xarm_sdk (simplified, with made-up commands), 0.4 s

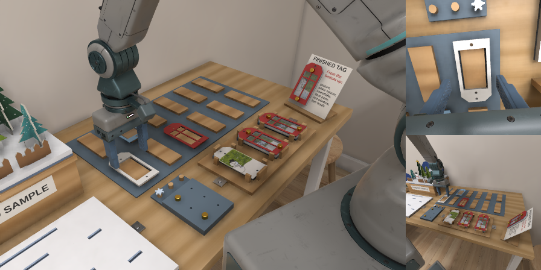R 510 237 47, 1 0 -100, -34 94 -1, 68. Base. Camera -57 378 496, 71 -40 -58, -49 -87 1
arm.set_servo_cartesian([509.8, 237.4, 46.9, -179.6, 0.3, -160.4])
arm.set_gripper_position(529)
base.move(0.0, 0.0, 0.0)

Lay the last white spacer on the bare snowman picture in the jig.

arm.set_servo_cartesian([507.3, 236.9, 38.3, -179.9, -0.1, -160.4])
base.move(-0.2, 0.0, 0.0)
